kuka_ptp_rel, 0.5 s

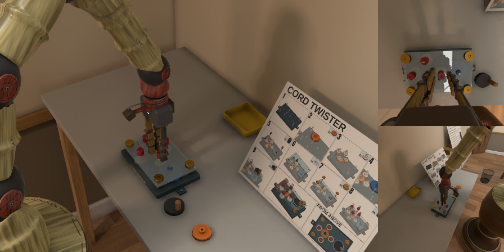R joints -26 16 34 100 0 30 23, 489 222 70, 1 0 -100, 5 -100 0, 33. Torso joints 244. Base. Camera 42 -740 1034, 38 67 -64, 87 -50 -1

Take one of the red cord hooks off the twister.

PTP_REL {A1 -0.03, A2 0.10, A3 -0.07, A4 -0.10, A5 -0.06, A6 0.23, A7 0.09}
GRIP(0.0)
